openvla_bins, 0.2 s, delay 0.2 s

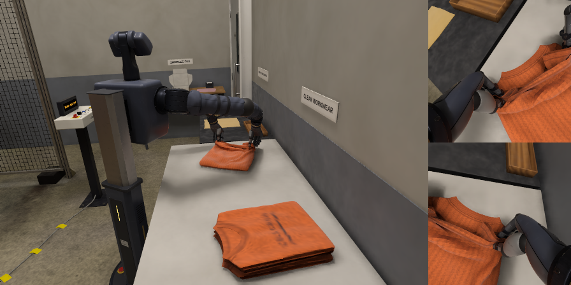R 229 17 1690, -27 96 5, 40 6 91, 2, tips 14 35 125, 20 50 126, 4 54 125, -12 47 122, -27 49 110. L 38 1 1760, 4 100 -9, -43 -6 -90, 0, tips 12 -41 124, 23 -52 126, 4 -55 124, -12 -47 120, -28 -49 109. Base. Camera 1499, -5 -93 -36

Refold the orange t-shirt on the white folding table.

129 129 131 137 130 125 47 126 104 135 129 147 132 128 139 130 128 138 128 128 138 128 129 128 131 136 129 124 45 126 153 134 129 109 131 127 119 130 128 117 128 127 116 128 128 128 128
